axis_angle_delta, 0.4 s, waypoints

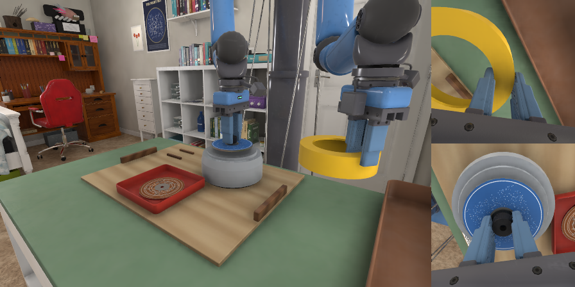R 430 104 121, 0 0 -100, 100 1 0, 26. L 441 406 141, 0 0 -100, 62 79 0, 25. Base. Camera 905 463 295, -71 -63 -31, -65 76 -2

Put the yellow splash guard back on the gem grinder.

right position: 0.0 0.0 0.0; rotation: -0.01 -0.02 -1.00 11.0; gripper: 0.0
left position: 0.0 0.0 0.0; rotation: -0.92 0.35 -0.15 0.1; gripper: 0.0
base: 0.0 0.0 0.0
